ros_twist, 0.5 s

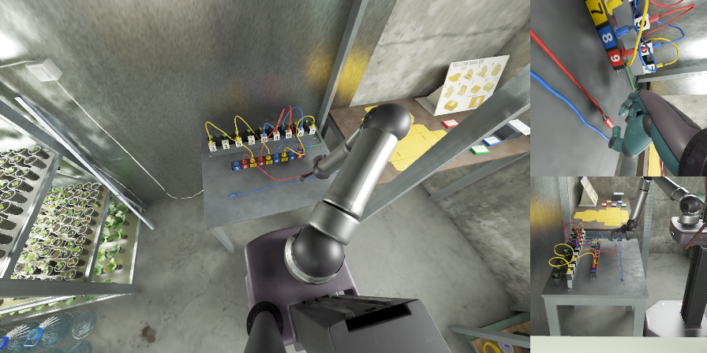R 496 -293 25, 1 -54 -84, 100 1 0, 11, tips 17 29 106, 18 66 108, 6 44 74, -10 40 66, -21 39 59. Base. Head -12 58. Camera 10 137 857, 52 -11 -85, -21 -98 0

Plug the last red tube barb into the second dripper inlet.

twist: {linear: {x: 0.001, y: 0.001, z: -0.036}, angular: {x: 0.00, y: 0.00, z: 0.00}}
gripper: {position: 0.012}
thumb: {thumb_x: 0.000, thumb_y: 0.000, thumb_z: 0.000}
index: {index_x: 0.000, index_y: 0.000, index_z: 0.000}
middle: {middle_x: 0.000, middle_y: 0.000, middle_z: 0.000}
ring: {ring_x: 0.000, ring_y: 0.000, ring_z: 0.000}
little: {little_x: 0.000, little_y: 0.000, little_z: 0.000}
cmd_vel: {linear: {x: 0.000, y: 0.000}, angular: {z: 0.000}}
head: {pan: 0.00, tilt: 0.00}
